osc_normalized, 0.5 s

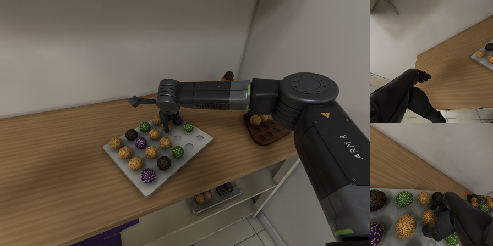R 623 -82 39, 0 0 -100, 99 -13 0, 27, tips 15 16 125, 15 73 126, 6 43 74, -10 40 66, -21 39 59. L 318 283 242, 0 0 -100, -88 -48 0, 96, tips 15 12 123, 21 -106 124, 4 -106 125, -13 -107 122, -28 -104 102. Base. Head -15 33. Camera 140 -21 450, 74 -21 -63, -25 -97 3

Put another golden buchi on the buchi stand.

[-0.071, -0.364, 0.335, -0.002, -0.002, -0.283, 0.79, 0.001, 0.035, 0.000, 0.001, -0.021, -0.002, 0.000, -0.003, -0.033, 0.001, -0.001, -0.030, 0.009, 0.007, -0.028, 0.000, 0.000, 0.000, 0.000, 0.000, 0.000, -1.00, 0.000, 0.000, 0.000, 0.000, 0.000, 0.000, 0.000, 0.000, 0.000, 0.000, 0.000, 0.000, 0.000, 0.000, 0.000, 0.000, 0.000, 0.000, 0.000, 0.000]
